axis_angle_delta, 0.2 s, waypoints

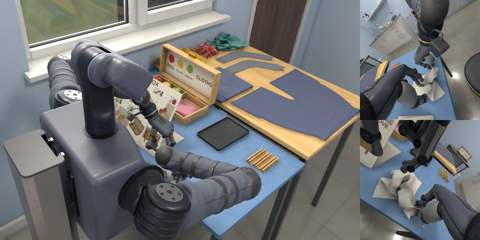R 419 105 42, 0 0 -100, 99 12 0, 0, tips 14 35 125, 24 48 125, 6 49 126, -10 43 56, -22 42 51. L 412 224 128, 0 0 -100, -42 91 0, 32, tips 15 -23 124, 24 -71 126, 7 -71 126, -10 -40 66, -21 -39 60. Base. Camera -243 -606 1061, 53 60 -60, 78 -63 7

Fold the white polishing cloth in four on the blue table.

right position: 0.3 -1.8 0.1; thumb: 0.5 3.6 -1.8; index: -0.6 -1.7 -0.9; middle: -0.2 -1.8 -1.1; ring: 0.0 0.0 0.0; little: 0.0 0.0 0.0
left position: 0.1 -0.6 -1.0; gripper: 3.3; thumb: 0.0 0.0 0.0; index: 0.0 0.0 0.0; middle: 0.0 0.0 0.0; ring: 0.0 0.0 0.0; little: 0.0 0.0 0.0
base: 0.0 0.0 0.0
